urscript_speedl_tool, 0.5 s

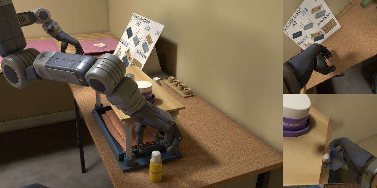R 35 418 599, 0 100 0, 99 0 12, 53, tips 15 12 125, 24 80 125, 7 80 125, -10 40 66, -21 39 60. L -329 409 1303, 0 100 0, -93 0 -36, 34, tips 15 -22 125, 21 -71 125, 4 -72 125, -13 -72 122, -28 -74 109. Base. Camera 521, 0 41 91, 100 1 0

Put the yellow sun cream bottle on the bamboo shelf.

speedl(in_tool([-0.002, 0.000, 0.086, 0.00, 0.00, 0.00]), a=5) # right
rq_move(136) # right
set_thumb([0.000, 0.010, -0.001]) # right
set_index([0.000, -0.008, -0.001]) # right
set_middle([0.000, -0.006, 0.000]) # right
set_ring([0.000, 0.000, -0.002]) # right
set_little([0.000, 0.000, 0.000]) # right
speedl(in_tool([0.000, 0.000, 0.000, 0.00, 0.00, 0.00]), a=5) # left
rq_move(164) # left
set_thumb([0.000, 0.000, 0.000]) # left
set_index([0.000, 0.000, 0.000]) # left
set_middle([0.000, 0.000, 0.000]) # left
set_ring([0.000, 0.000, 0.000]) # left
set_little([0.000, 0.000, 0.000]) # left
set_base([0.000, 0.000, 0.000])
